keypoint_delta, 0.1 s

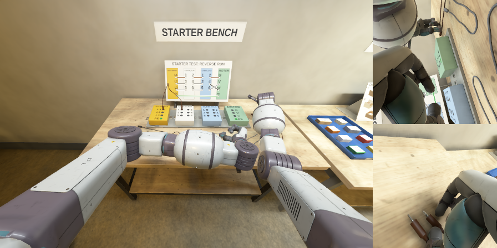R 560 623 748, -3 100 6, 84 0 54, 11, tips 24 36 133, 26 81 135, 9 54 92. L 217 500 482, -45 42 79, -86 5 -51, 11, tips 24 -36 133, 26 -81 135, 8 -54 93. Base. Head 0 43. Camera 622, 0 68 73, 100 0 0

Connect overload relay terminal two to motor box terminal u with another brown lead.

R500503500496499497503500502t500500501i500500501m500500500 L500500501497501497504500501t499500500i500500500m500500500 B500500500 E501500
